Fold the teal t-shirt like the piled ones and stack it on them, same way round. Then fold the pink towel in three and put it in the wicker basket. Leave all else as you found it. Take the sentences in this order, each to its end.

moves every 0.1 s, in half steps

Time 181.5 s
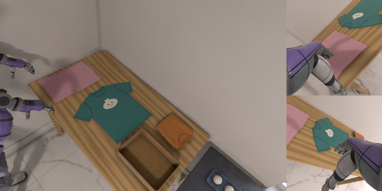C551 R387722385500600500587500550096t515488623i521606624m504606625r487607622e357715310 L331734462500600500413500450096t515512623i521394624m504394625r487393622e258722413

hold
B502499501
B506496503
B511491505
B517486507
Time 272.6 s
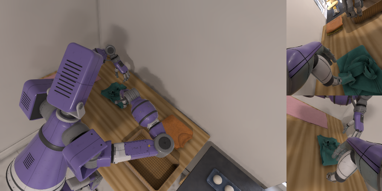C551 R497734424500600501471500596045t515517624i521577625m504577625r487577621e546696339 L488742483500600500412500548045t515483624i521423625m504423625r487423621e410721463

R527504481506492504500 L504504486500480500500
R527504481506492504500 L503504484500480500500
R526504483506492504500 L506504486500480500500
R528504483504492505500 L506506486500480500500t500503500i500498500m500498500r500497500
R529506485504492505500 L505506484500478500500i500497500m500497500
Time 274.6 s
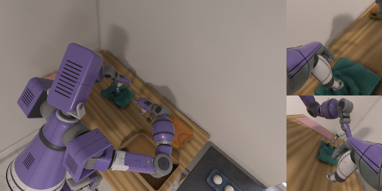C551 R522744422477594524439467572045t515517624i521577625m504577625r487577621e545712322 L494752466502600497414501449064t515493624i521414625m504414625r487413621e404735457

R517518522509490503500 L504514492496474499500
R516518524509490503500 L504514492497474499500
R514518525507490502500 L503516495497474499500
R514516523507492502500 L501518496497476499500
R514516523507492502500 L501520496497478499500
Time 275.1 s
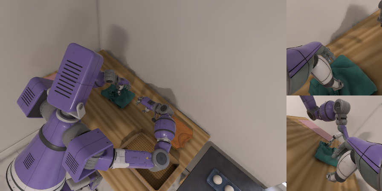C551 R526749429471591529434460563045t515517624i521577625m504577625r487577621e544718330 L495756465505600495429500430064t515493624i521414625m504413625r487413621e407739454

R514516523507492502500 L501520496497480499500
R512516524507492502500 L499526496497486499500
R512514524505492503500 L497532499500492500500
R510514524505492503500 L496540501
R509514522505494503500 L496542501500500500500
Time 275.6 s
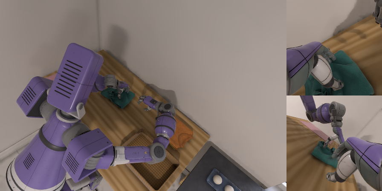C551 R529753435466589531430454555045t515517624i521577625m504577625r487577621e541721341 L495764464506600494438499422064t515493624i521414625m504413625r487413621e406744451

R506510513 L496528501
R501502504502500499500
hold
hold
hold
hold
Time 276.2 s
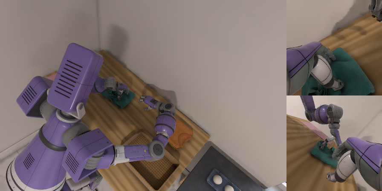C551 R530754437466588533430453553045t515517624i521577625m504577625r487577621e540722343 L494767464506600494438499422064t515493624i521414625m504413625r487413621e404745450

L488500508e485492507
L476500518
L471498522
L473498521
L473496521
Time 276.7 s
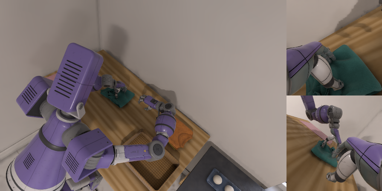C551 R530754437466588533430453554045t515517624i521577625m504577625r487577621e540722343 L489767468506600494437499422064t515493624i521414625m504413625r487413621e398743452

L473496521
L473492521
L473490521
L475490521
L473492521
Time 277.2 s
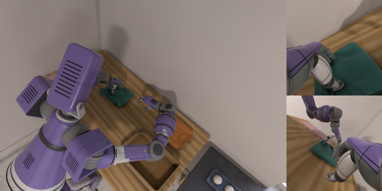C551 R530754437466588533430453554045t515517624i521577625m504577625r487577621e540722343 L481765474506600494437499422064t515493624i521414625m504413625r487413621e391740453

L473496521
L473500521
L473506521
L473508521
L473510521
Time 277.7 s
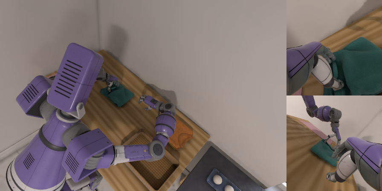C551 R530754437466588533430453554045t515517624i521577625m504577625r487577621e540722343 L474765480506600494437499422064t515493624i521414625m504413625r487413621e383738454

L473510521
L473510521
L471510522e468484500
L473508519
L474506519
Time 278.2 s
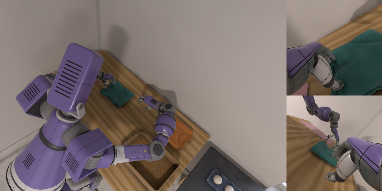C551 R530754437466588533430453553045t515517624i521577625m504577625r487577621e540722343 L466768486506600494437499422064t515493624i521414625m504413625r487413621e376734453

L478496517
L478484517
L480474515
L483470512
L485468511500504500500
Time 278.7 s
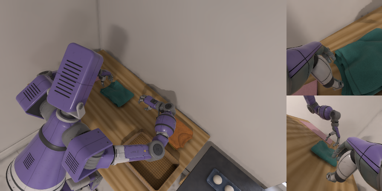C551 R530754437466588533430453554045t515517624i521577625m504577625r487577621e540722343 L461763490506600494438499422064t515493624i521414625m504413625r487413621e371730454

L486470509501510502500
L486470509503512501500
L486470509503514501500
L486470509503516503500
L487468506503516503500
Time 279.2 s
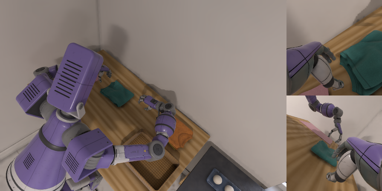C551 R530754437466588533430453554045t515517624i521577625m504577625r487577621e540722343 L457755493504600496429500430064t515493624i521414625m504413625r487413621e368724456

L487468504503516503500
L489468504503516501500
L489468504503516501500
L490466503503518503500
L490464501503516503500
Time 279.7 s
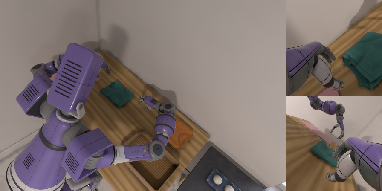C551 R530754437466588533430453554045t515517624i521577625m504577625r487577621e540722343 L454746494501600499418500442064t515493624i521414625m504413625r487413621e365719457

L492466501503514501500
L496478499503510501500
hold
hold
hold
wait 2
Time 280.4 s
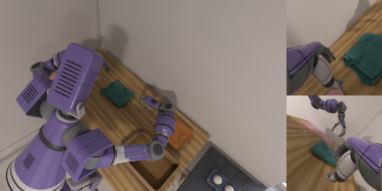C551 R530754437466588533430453554045t515517624i521577625m504577625r487577621e540722343 L452741494500600500414500448064t515493624i521414625m504413625r487413621e365717457

R488500508497500499500
R476500518496500495500
R471500522496500493500e500490513
R471502520494502496500e500490513
R467504521494502496500e498494513
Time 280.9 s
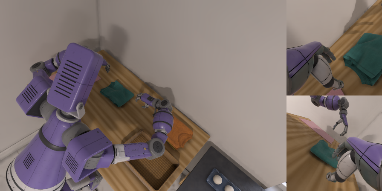C551 R524754441469590529429458556045t515517624i521577625m504577625r487577621e540720345 L452741494500600500415500448064t515493624i521414625m504413625r487413621e365717457

R466504524494500494500t500503500i500498500m500498500r500497500
R462506527494500494500t500504500m500499500
R462508527494502494500t501515498i499492499m501496499
R460510527494502494500t500500501i499500500m501500500
R460508527493502492500t501509499i500495500m500496500
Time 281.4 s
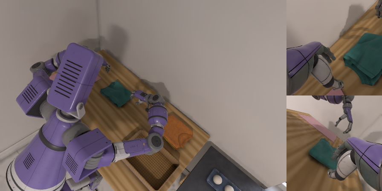C551 R514757448475594524427465559032t516526623i521572625m504574624r487574621e538719352 L452741494500600500415500448064t515493624i521414625m504413625r487413621e365717457

R462510527493502492500t499495501i500502501m500499501
R462514527494502494500
R464516524492502494500e488490529
R466518524493500492500e488488533
R469524522493500492500t500499500
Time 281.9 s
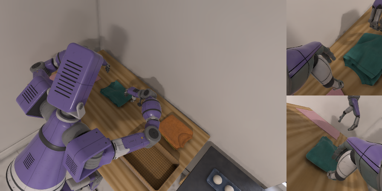C551 R504761454482597517425475562037t515521624i521573626m504573625r487574621e534717361 L452741494500600500415500448064t515493624i521414625m504413625r487413621e365717457

R471526520494500494500
R480528515496500495500
R488528510496500495500
R493530504
R496526501
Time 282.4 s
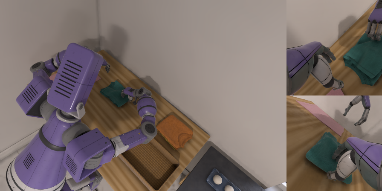C551 R500768458486598513424481563038t515521624i521573626m504573625r487574621e530719366 L452741494500600500415500448064t515493624i521414625m504413625r487413621e365717457

R498518501
hold
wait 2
R500500500
R500504500
R500506500
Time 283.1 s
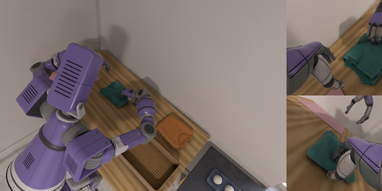C551 R500771458486598513424481563038t515521624i521573626m504573625r487574621e530720366 L452741494500600500415500448064t515493624i521414625m504413625r487413621e365717457

R500506500
R500506500
R500506500
R500506500
R500506500
hold
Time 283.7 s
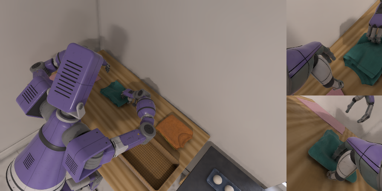C551 R500772458486598513424481563038t515521624i521573626m504573625r487574621e529721366 L452741494500600500415500448064t515493624i521414625m504413625r487413621e365717457

R500508500t500499500i501500500
hold
R500506500
R498506501t500501500i500498500m500499500r500495500
Rt500509499i499494499m500497499r500493500
R496506501t501518497i499490498m500495499
R497506503t503529491i499484495m500491497r500497500
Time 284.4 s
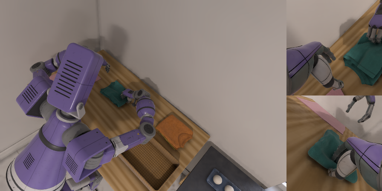C551 R499773459486598513424481563020t516533622i521566624m504569624r487568621e529721367 L452741494500600500415500448064t515493624i521414625m504413625r487413621e365717457

R497502503t503530487i500481494m500489497r500497500
R497504503t502521491m500491498r500496500
Ri500486496m500493499r500495500
R496504501t502516493i499485496m500493499r500496500
R496504501t502518492i499483495m500492498r500496500
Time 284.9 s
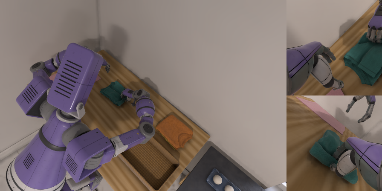C551 R498773459486598513425481563003t517543620i521561624m504561624r487562621e528722367 L452741494500600500415500448064t515493624i521414625m504413625r487413621e365717457

R496506501m500492498r500496500
R497506503t502521490i499482493m500492497r500496500
R495506504i499481493m500492497r500496500
Rt502522489m501492497
R496506501t502523489i499480493m501492497r500497500
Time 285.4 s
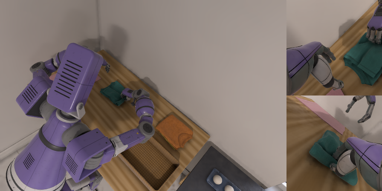C551 R498773460486598513425481563002t517543620i521560625m504559624r487558622e528722368 L452741494500600500415500448064t515493624i521414625m504413625r487413621e365717457

R496508501m501492497
R494506502t502524488m500491497
Rt502525487i499479491r500498500
Rm500491496r500498500
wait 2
Rt502526487r500498499
hold
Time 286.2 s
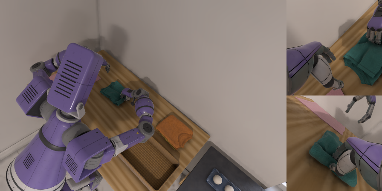C551 R497773460486598513425481563001t518543621i522560625m504558624r487555622e527722369 L452741494500600500415500448064t515493624i521414625m504413625r487413621e365717457

Ri498478491m501491496
hold
Rm500490496
Rt502526486i493480492
Rt503526486m500490496r500499500
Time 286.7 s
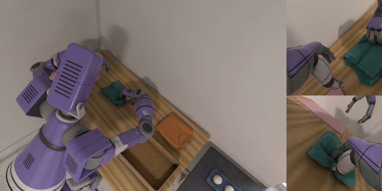C551 R497773461486598513425481563000t515544621i526557625m504557624r487553621e527722369 L452741494500600500415500448064t515493624i521414625m504413625r487413621e365717457

hold
R500500500500500500500t505526486i494481491m501490496r500498500
R501496502t505527486i494480491
R500492500497500499500
R500482500497500497500
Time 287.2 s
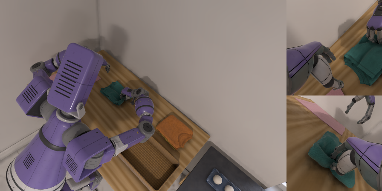C551 R496771460486598512424482563000t515544622i527556625m504556625r487552621e528721369 L452741494500600500415500448064t515493624i521414625m504413625r487413621e365717457

R498476501499500496500m501489495
R499470503497500497500r500499500
R497468503
R495464504497500497500t504527485
R495462504
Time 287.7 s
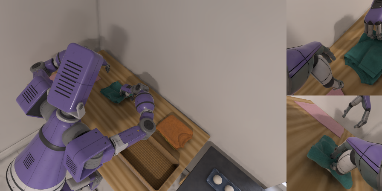C551 R496762461490599510424486563000t515544622i527556625m505556625r487551621e529716370 L452741494500600500415500448064t515493624i521414625m504413625r487413621e365717457

R496460506497500497500
R496462506494498496500
R496460506496498495500e499464515
R494462506496500495500
R496464506494502496500
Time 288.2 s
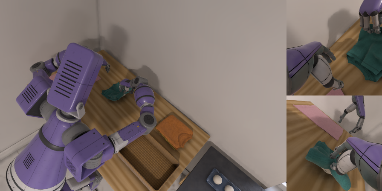C551 R495752463494600506423491564000t515544622i527556625m505556625r487551621e528708374 L452741494500600500415500448064t515493624i521414625m504413625r487413621e365717457

R494466506495500497500
R494468506497500497500
R494470506497500497500
R496474506497500497500
R496476506497500497500
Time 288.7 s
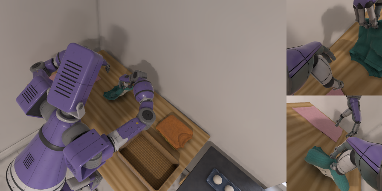C551 R493744464497600503423496564000t515544622i527556625m505556625r487551621e526702377 L452741494500600500415500448064t515493624i521414625m504413625r487413621e365717457

R497484503
hold
hold
hold
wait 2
R500484500499500498500
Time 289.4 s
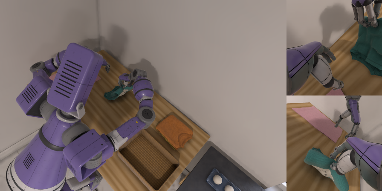C551 R493742464497600502423497564000t515544622i527556625m505556625r487551621e526701378 L452741494500600500415500448064t515493624i521414625m504413625r487413621e365717457

R500470500499500496500
R501466502
R501466502497500497500
R500464500497500497500
R498460501497498497500e492466509
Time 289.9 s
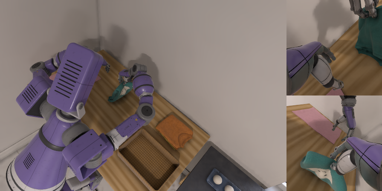C551 R493733464500600500423500564000t515544622i527556625m505556625r487551621e525695379 L452741494500600500415500448064t515493624i521414625m504413625r487413621e365717457

R500460500497500497500
R500458500496500495500
R498458501496500495500
R500458500494500496500
R503462497495502497500
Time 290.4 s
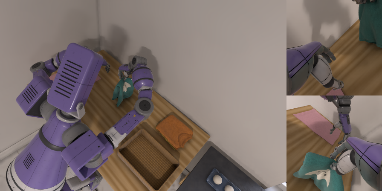C551 R494721464504600496423506564000t515544622i527556625m505556625r487551621e522687382 L452741494500600500415500448064t515493624i521414625m504413625r487413621e365717457

R506462494497504497500
R510464486499506496500
R515464481498506494500
R520470477497506497500
R523472474497504497500
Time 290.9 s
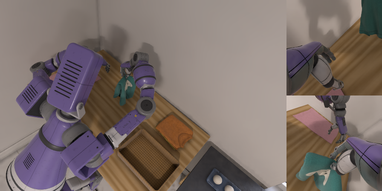C551 R497712459507600494427510568000t515544622i527556625m505556625r487551621e524681379 L452741494500600500415500448064t515493624i521414625m504413625r487413621e365717457

R524474471497504497500e519478473
R525476473497504497500
R525480473497504497500
R523484474497504499500
R523484474497504499500
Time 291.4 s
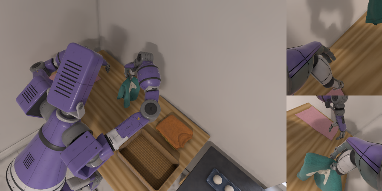C551 R504707452510599491430513570000t515544622i527556625m505556625r487551621e529677373 L452741494500600500415500448064t515493624i521414625m504413625r487413621e365716457

R519486475497502499500
R512492486
hold
hold
hold
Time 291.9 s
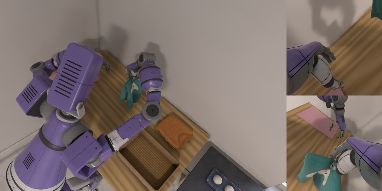C551 R506705449510599490430514570000t515544622i527556625m505556625r487551621e530676370 L452741494500600500415500448064t515493624i521414625m504413625r487413621e365716457

hold
R499500498
hold
R500500500
hold
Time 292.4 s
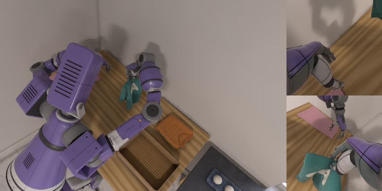C551 R506705449510599490430514570000t515544622i527556625m505556625r487551621e531676370 L452741494500600500415500448064t515493624i521414625m504413625r487413621e365716457

hold
hold
B500498502
B499493505
B499487509
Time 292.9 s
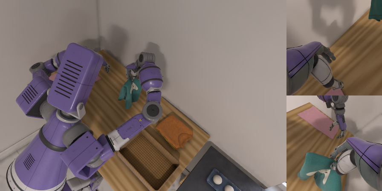C551 R506705449510599490430514570000t515544622i527556625m505556625r487551621e531676370 L452742493500600500415500447064t515493624i521414625m504413625r487413621e365716456

B499481512
B499476515
B498472518
B498468521
B498467523
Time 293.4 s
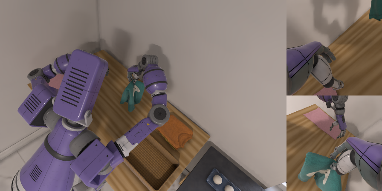C551 R509705443511599491425514565000t515544622i527556625m505556625r487551621e539676367 L452741484500600500419500442064t515493624i521414625m504413625r487413621e368716442

B498465524
B498464524
B498465523
B498468521
B498471520
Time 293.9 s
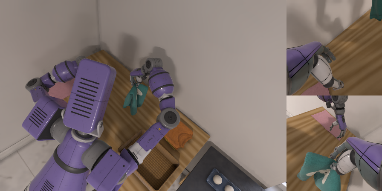C551 R514705437511599492420514558000t515544622i527556625m505556625r487551621e549676363 L453741472500600500424500435064t515493624i521414625m504413625r487413621e372716424

B499474518
B499478515
B499483511
B499488508
hold
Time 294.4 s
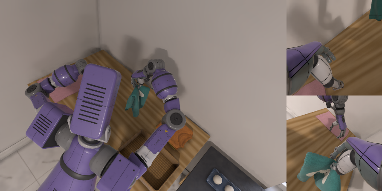C551 R516705434512599493417514554000t515544622i527556625m505556625r487551621e556676362 L454741466500600500427500431064t515493624i521414625m504413625r487413621e376716413

hold
hold
hold
hold
hold
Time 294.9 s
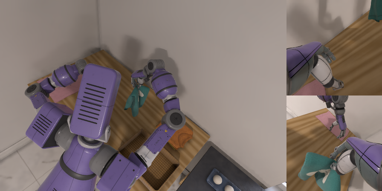C551 R516705434512599493417514554000t515544622i527556625m505556625r487551621e556676362 L454741467500600500427500431064t515493624i521414625m504413625r487413621e376716413

hold
hold
hold
hold
hold
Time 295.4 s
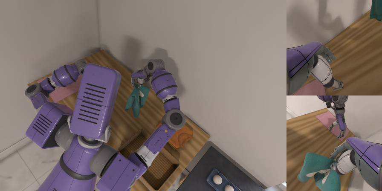C551 R516705434512599493417514554000t515544622i527556625m505556625r487551621e556676362 L454741467500600500427500431064t515493624i521414625m504413625r487413621e376716413

hold
hold
hold
hold
hold
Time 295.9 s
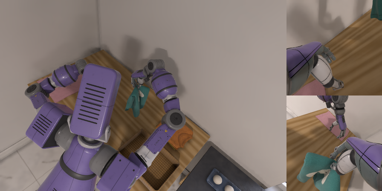C551 R516705434512599493417514554000t515544622i527556625m505556625r487551621e556676362 L454741467500600500427500431064t515493624i521414625m504413625r487413621e376716413

hold
hold
hold
hold
hold
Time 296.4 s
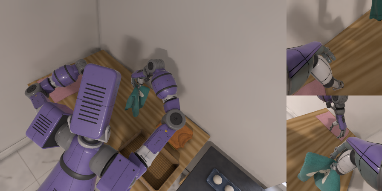C551 R516705434512599493417514554000t515544622i527556625m505556625r487551621e556676362 L454741467500600500427500431064t515493624i521414625m504413625r487413621e376716413

hold
hold
hold
hold
hold
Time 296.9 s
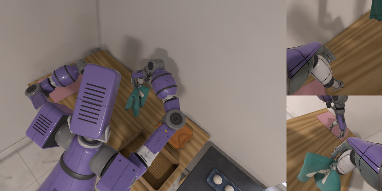C551 R516705434512599493417514554000t515544622i527556625m505556625r487551621e556676362 L454741467500600500427500431064t515493624i521414625m504413625r487413621e376716413

hold
hold
hold
hold
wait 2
R512500498 L506498498500502500500
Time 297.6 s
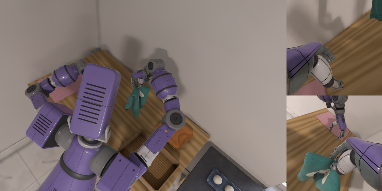C551 R516705434512599493417514554000t515544622i527556625m505556625r487551621e556676362 L454741467500600500427500431064t515493624i521414625m504413625r487413621e376716413

R524498496500502500500 L513498496499504498500
R530498497 L515498495499506498500
R530498497500502500500 L515498495499506498500
R530498495500504500500 L515496495499506498500
R530498495 L515496493
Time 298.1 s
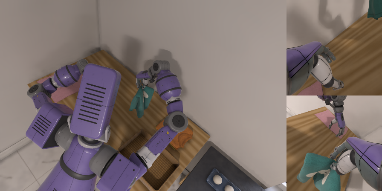C551 R523705433512599493418514556000t515544622i527556625m505556625r487551621e559677359 L457741465501600500424501435064t515493624i521414625m504413625r487413621e378718414

R532498494500502500500 L515498493499504498500
R532498496500502500500 L517498495499506498500
R532498496500504500500 L517498495499508498500
R534500493 L517498495499506498500
R536500493497502499500 L517498495499506498500
